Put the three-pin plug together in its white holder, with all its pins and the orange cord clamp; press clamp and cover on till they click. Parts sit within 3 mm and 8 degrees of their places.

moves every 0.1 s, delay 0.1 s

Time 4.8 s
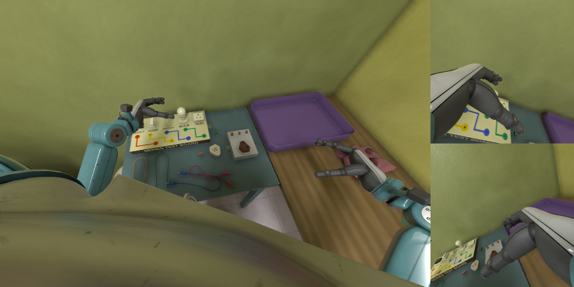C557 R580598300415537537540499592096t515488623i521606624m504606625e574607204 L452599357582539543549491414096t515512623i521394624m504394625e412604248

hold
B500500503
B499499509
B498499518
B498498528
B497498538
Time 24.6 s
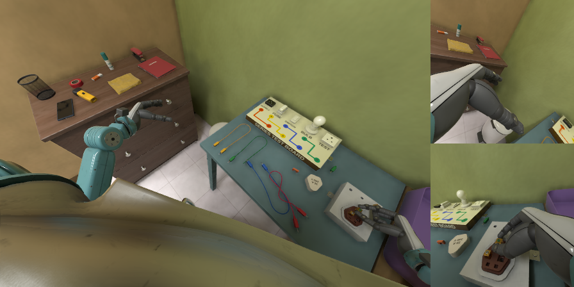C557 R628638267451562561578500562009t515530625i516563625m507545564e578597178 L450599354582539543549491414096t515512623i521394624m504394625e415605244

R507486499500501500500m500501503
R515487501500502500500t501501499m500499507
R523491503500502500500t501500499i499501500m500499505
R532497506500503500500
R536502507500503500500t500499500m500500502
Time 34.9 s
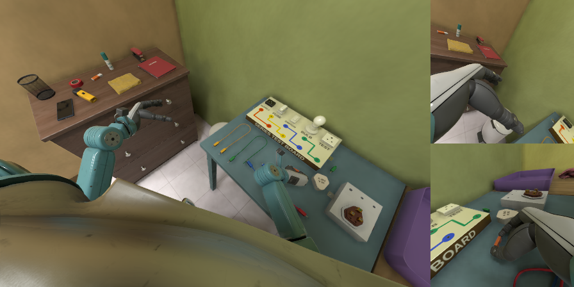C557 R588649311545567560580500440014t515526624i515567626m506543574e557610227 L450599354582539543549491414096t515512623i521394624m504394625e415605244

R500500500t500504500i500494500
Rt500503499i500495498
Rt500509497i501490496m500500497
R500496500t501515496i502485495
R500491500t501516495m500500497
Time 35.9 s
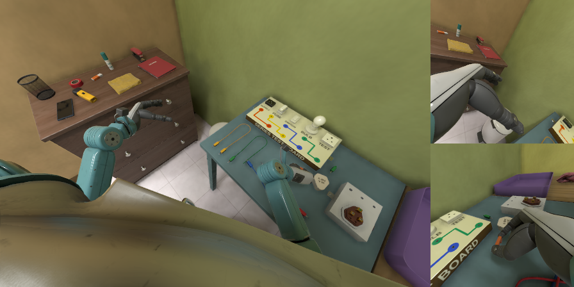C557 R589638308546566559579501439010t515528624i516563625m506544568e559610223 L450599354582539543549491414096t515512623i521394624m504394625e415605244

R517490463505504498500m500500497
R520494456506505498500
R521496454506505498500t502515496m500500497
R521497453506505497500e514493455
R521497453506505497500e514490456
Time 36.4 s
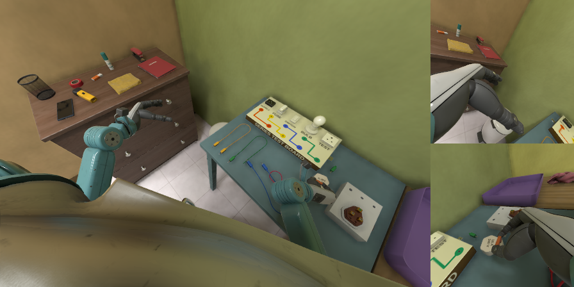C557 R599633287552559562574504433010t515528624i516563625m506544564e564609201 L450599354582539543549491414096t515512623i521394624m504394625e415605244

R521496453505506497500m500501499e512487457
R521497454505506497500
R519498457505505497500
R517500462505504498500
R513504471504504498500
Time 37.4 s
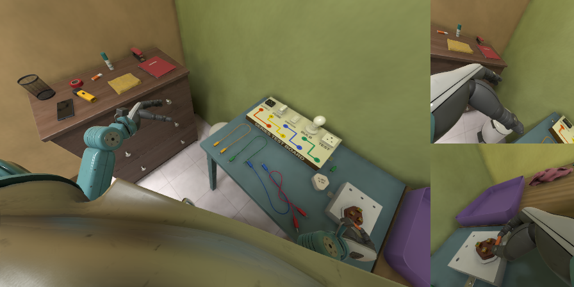C557 R613635255563547561566509425010t515528624i516563625m506545563e569598176 L450599354582539543549491414096t515512623i521394624m504394625e415605244

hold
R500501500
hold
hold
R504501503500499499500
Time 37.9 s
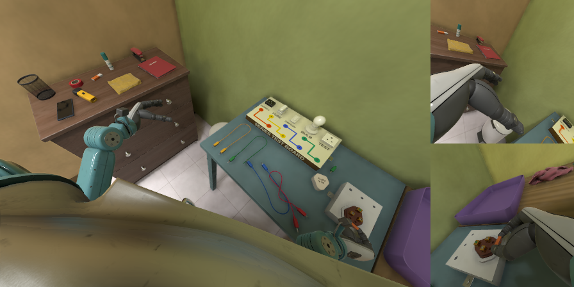C557 R613636255563547561566509425011t516528624i515563625m506545563e569599176 L450599354582539543549491414096t515512623i521394624m504394625e415605244

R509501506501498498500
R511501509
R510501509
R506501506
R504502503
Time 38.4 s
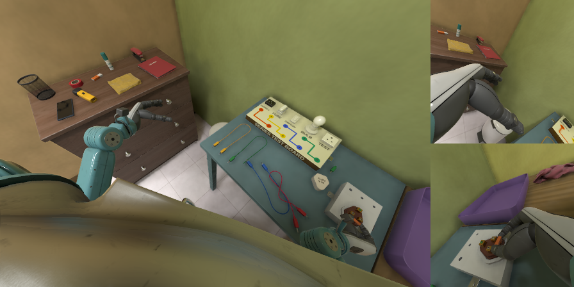C557 R617637259563546563567508427011t516528624i515563625m506545563e571599178 L450599354582539543549491414096t515512623i521394624m504394625e415605244

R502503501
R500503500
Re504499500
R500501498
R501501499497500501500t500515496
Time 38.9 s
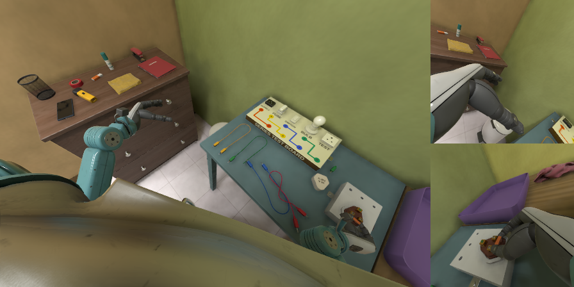C557 R618638259563545563567508427011t517528624i515563625m506545563e572599179 L450599354582539543549491414096t515512623i521394624m504394625e415605244

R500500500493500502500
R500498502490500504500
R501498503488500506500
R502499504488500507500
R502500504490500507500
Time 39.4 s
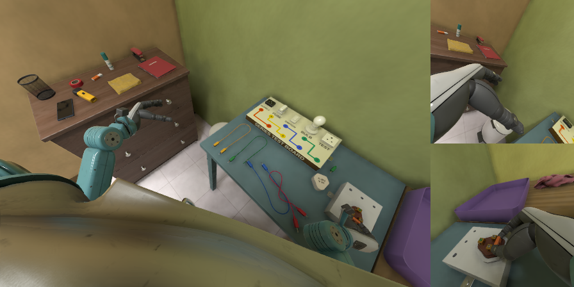C557 R618638259558561554567501426011t516528624i515563625m506545563e574601182 L450599354582539543549491414096t515512623i521394624m504394625e415605244

R501500502494500505500
hold
hold
Rt500511497i502489497
Rt500504499i501496499
R501500501t500499500i500501500
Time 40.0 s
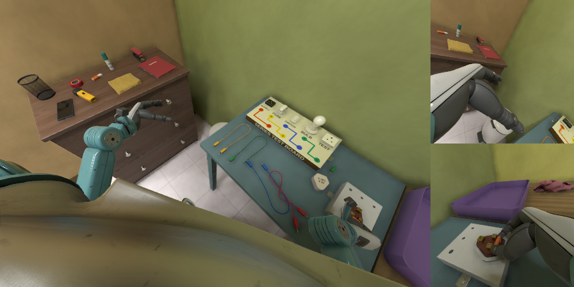C557 R618638260556566550567500426011t516528624i515563625m506545563e574601183 L450599354582539543549491414096t515512623i521394624m504394625e415605244

Rt500499500i500501500
Rt500498500i500501500
Rt500498500i500502500
Rt500497500i500503500
R500500500t500498500
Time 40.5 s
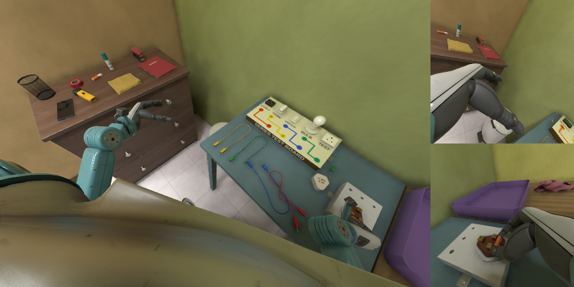C557 R619638260556566550567500426016t516525624i515567626m506545563e574601184 L450599354582539543549491414096t515512623i521394624m504394625e415605244

Rt500499500i500503500m500499505
Rm500498507
Rm500498507
R500496500m500500505
R500493500t500502501i500497500m500501505
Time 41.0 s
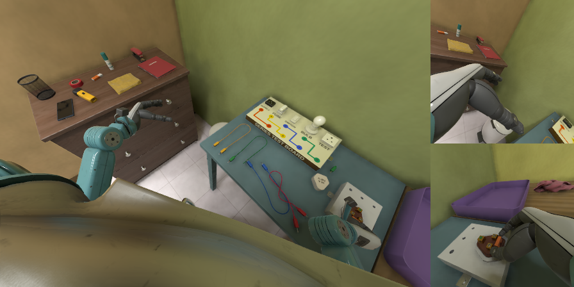C557 R618638260556566550567500426017t515524624i515570626m506542571e574601184 L450599354582539543549491414096t515512623i521394624m504394625e415605244

R500491500t500504501i500494500
R500491500t500504500
R500494499t499506500i500494500
R500497499t499506500i500494500
R499500499t500505500i501494500
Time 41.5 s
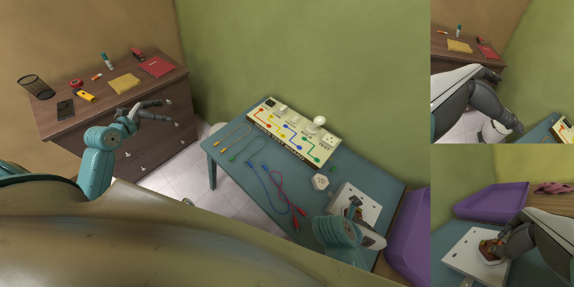C557 R618634260556566550567500426007t515530625i515562626m506543574e575601183 L450599354582539543549491414096t515512623i521394624m504394625e415605244

R499501498t500505500i501494500
R500502499t500505500i501494500
R500503500t500505500i500494500
R500505500t500506499i500494499
R499507499t500506499
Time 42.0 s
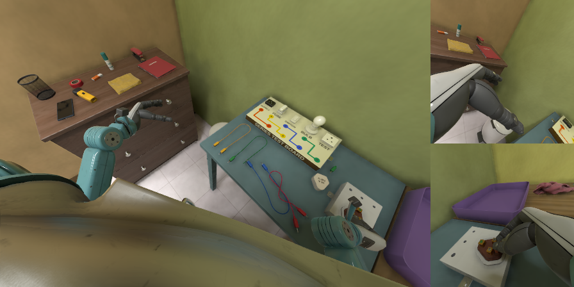C557 R618635259556566550567500426000t516538625i516553626m506543574e574601183 L450599354582539543549491414096t515512623i521394624m504394625e415605244

R499510499t499505500
R499514499t498504500i500499500
R498517499t498511496i502488496m500500499
R499520499t500524488i505476488m500500497
R499520499t500532484i506469483
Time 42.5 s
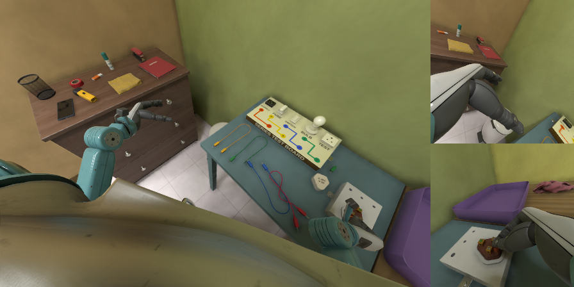C557 R619636259558563551567499426000t519540625i518549625m506544573e574601183 L451599354582539543549491414096t515512623i521394624m504394625e416605244

Rt499524490i504479490m500500497
Rt499527488i504477488m500500497
Rt496511497i500494498m500500497
Ri501493497
R498516501t496510497i500494498
R498512501t497517494i502487495m500500501
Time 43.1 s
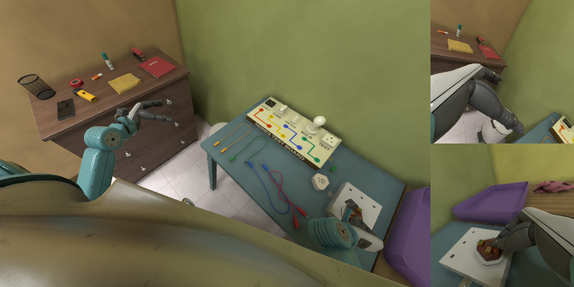C557 R619636259558563551567499425000t520540625i518549625m506544568e574601183 L451599354582539543549491414096t515512623i521394624m504394625e416605244

R498504501t500536481i506469481m500500499e504499501
R499495501t496515494i501488495m500501498e504499501
R499488504t496518493i501484493m500500499e495503503
R497485508500501500500t498521491i503479491e486507507
R493490513t498509496i501492496m500500502e485509514
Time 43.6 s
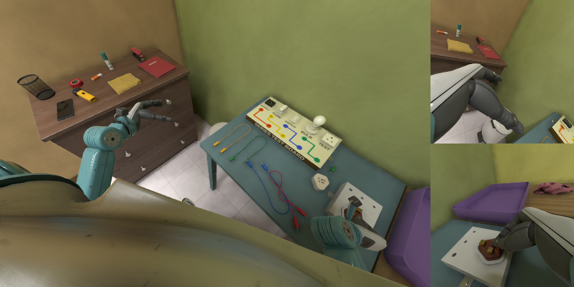C557 R617632260556566550567500426000t518542625i517550625m506544567e572602184 L450598354582539543549491414096t515512623i521394624m504394625e415605244

R492497517500501500500t497483501i499518502m500500505e483511520
R491503520500502500500t497466500i498531501m500500506e480513523
R490505522500502500500i498531500m500500505e483511526
R490506523500502500500t499478499i499523499e490509526
R490506522i500511499e498506525
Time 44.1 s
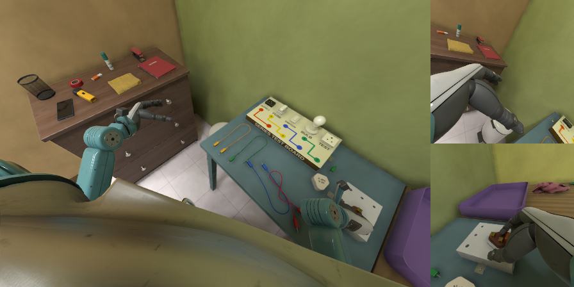C557 R613633271558566548564500423039t515509625i515583626m506544574e564608196 L450599354582539543550491414096t515512623i521394624m504394625e415605244

R490506522500502501500e499505525
R490506522500502501500
R490506522500502500500
R490507522500502500500
R490506522
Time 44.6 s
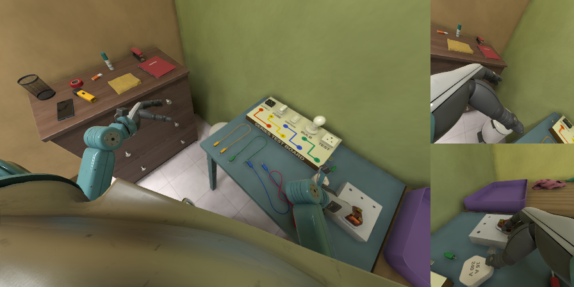C557 R608636283559566546561500421045t515505625i515588626m506544574e561610210 L450599354582539543549491414096t515512623i521394624m504394625e415605244

R490506521500502501500
R491506519
R492505517499501500500
R495503512
R497502507500501500500
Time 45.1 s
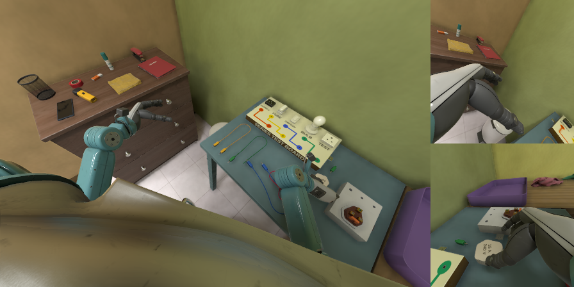C557 R603639293560567544559499419045t515505625i515588626m506544574e558610221 L450599354582539543550491414096t515512623i521394624m504394625e415605244

R498501503
hold
R500500500
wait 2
R501502501
R503504502
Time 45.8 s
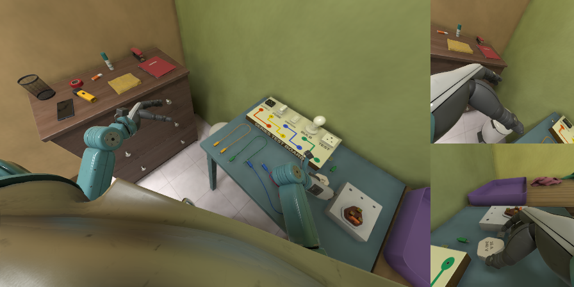C557 R603639293560567543559499419045t515505625i515588626m506544574e557610222 L450599354582539543549491414096t515512623i521394624m504394625e415605244

R505507503
R507510505500499501500
R509512506
R510513506
R510513506501499500500
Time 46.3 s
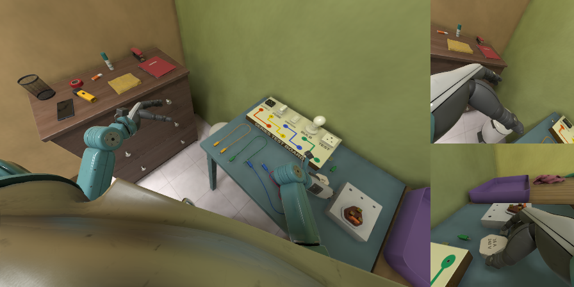C557 R607644295559567544559500420045t515505625i515588626m506544574e559610224 L450599354582539543549491414096t515512623i521394624m504394625e415605244

R508511506t500502500i500499500
R505508504t500505500i500496500
R503505503
Rt500504500i500496500
Rt500503500i500496500
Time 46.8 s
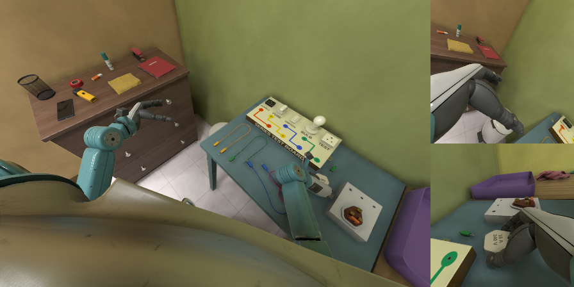C557 R610649298559567545560500420040t515509625i515584626m506544574e560610226 L450599354582539543549491414096t515512623i521394624m504394625e415605244

R500500500t500503500i500496500
Rt500503500i500496500
Rt500503500i500495500
Ri500496500
Rt501509499i501491499m500500497
R500496500t501515498i501486498e505500499
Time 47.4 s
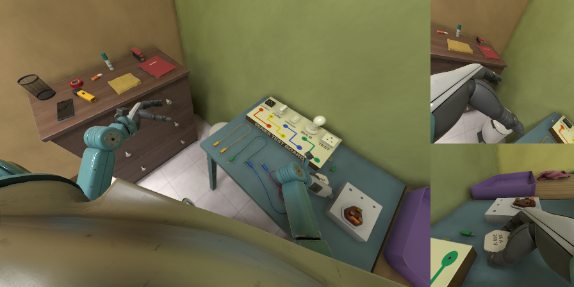C557 R610649298559567545560500420034t515512625i515579626m506544574e560610226 L450599354582539543549491414096t515512623i521394624m504394625e415605244

R501490500t501515498i502485498m500500497
R501481500t501517498i502483497m500500497
R500475499500499500500m500500497
R500472498500497500500m500500497
R502474497500494500500m500500497
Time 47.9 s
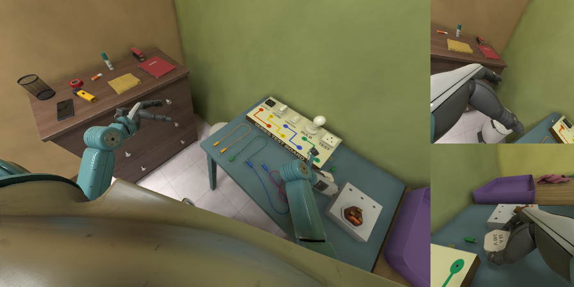C557 R610638297558567546562501421033t515513624i516578625m506544568e562610224 L450599354582539543549491414096t515512623i521394624m504394625e415605244

R504482494500489499500
R504490492500485499500m500500497
R504495491500483500500
R505498491500481500500m500500497e524494463
R506499491500480500500
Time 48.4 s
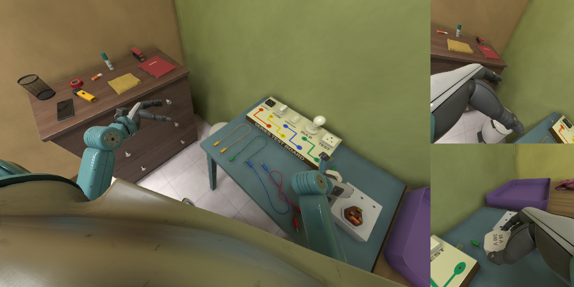C557 R612633294544567560581500441033t515513624i516578625m506544565e570609209 L450599354582539543549491414096t515512623i521394624m504394625e415605244

R506499490500481500500
R505499490500481500500
R505499491500481500500
R506498491500481500500
R506499491500480500500
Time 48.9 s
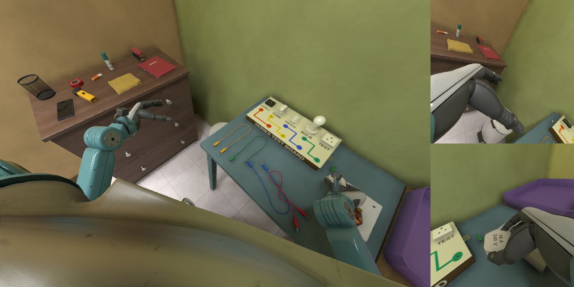C557 R613632289520567571596500473033t515513624i516578625m506544563e584600190 L450599354582539543549491414096t515512623i521394624m504394625e415605244

R506499491500480500500
R505499492500481500500
R505498492500481500500
R506498492500481500500
R506499492500481500500
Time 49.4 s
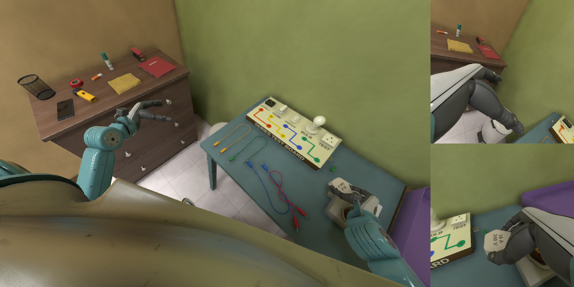C557 R615631285494567574600500509033t515513624i516578625m506544563e600583177 L450599354582539543549491414096t515512623i521394624m504394625e415605244

R505499492500481501500e530459493
R505498492500481501500e532456499
R506499493500480500500e529458504
R506499494500480500500e522465506
R505498493500481500500e514474504
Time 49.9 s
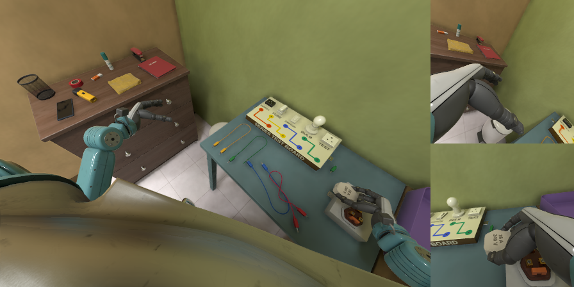C557 R617631281468567567590500543033t515513624i516578625m506544563e615562177 L450599354582539543549491414096t515512623i521394624m504394625e415605244

R505499493500481500500e505486499
R505499493500481500500
R505499493500481500500
R505499493500481500500
R505498493500480500500
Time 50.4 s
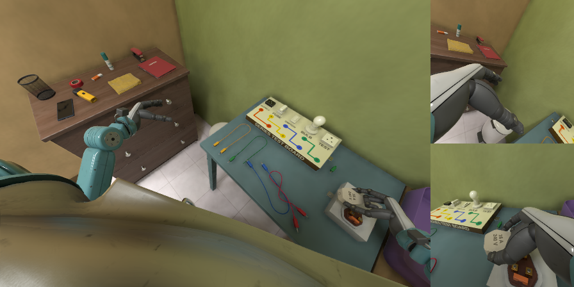C557 R619630277447567551570501572033t515513624i516578625m506544563e614561175 L450599354582539543549491414096t515512623i521394624m504394625e415605244

R505499493500480500500
R504499494500481501500
R504498494500481500500
R504498494500480500500
R504499494500480500500
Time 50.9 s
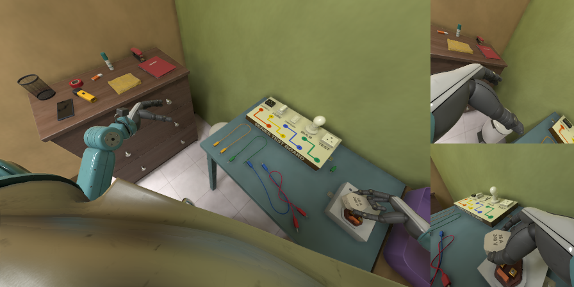C557 R621630272432567529540500592033t515513624i516578625m506544563e615566180 L450599354582539543549491414096t515512623i521394624m504394625e415605244

R504499494500481500500
R503499494499481500500
R503498494499480500500
R504498494500480500500
R503499494500481500500
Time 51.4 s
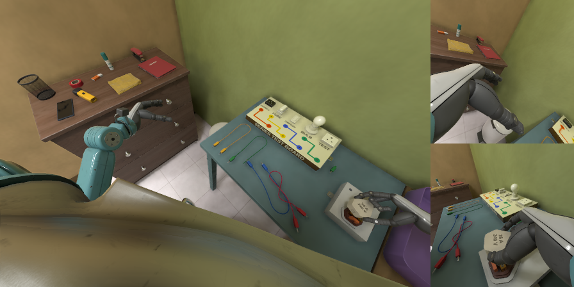C557 R623629268426567503505501600033t515513624i516578625m506544563e618569192 L450599354582539543549491414096t515512623i521394624m504394625e415605244

R503500494500481500500
R503502494500482500500
R502504495499484500500
R501508497499489500500
R501510498500493500500
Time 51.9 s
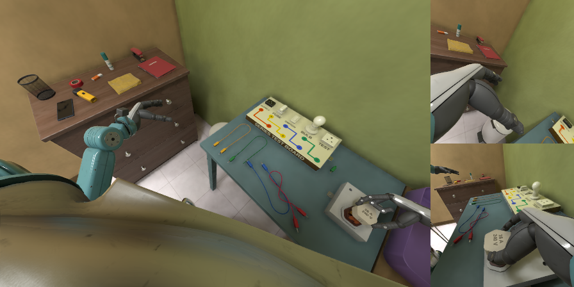C557 R624631264428567482476501597033t515513624i516578625m506544563e619573206 L450599354582539543550491414096t515512623i521394624m504394625e415605244

R500510499
R500507500
R500504500
hold
hold
